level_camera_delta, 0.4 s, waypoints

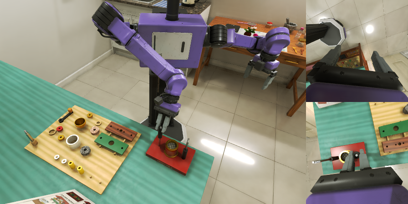R 46 589 459, -25 86 -44, -87 0 48, 19. L 510 502 685, 0 100 0, 50 0 -87, 94. Base. Camera 1553, 1 69 72, 100 -2 0

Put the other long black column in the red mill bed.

R500568501500500500481 L500500500 B500500500
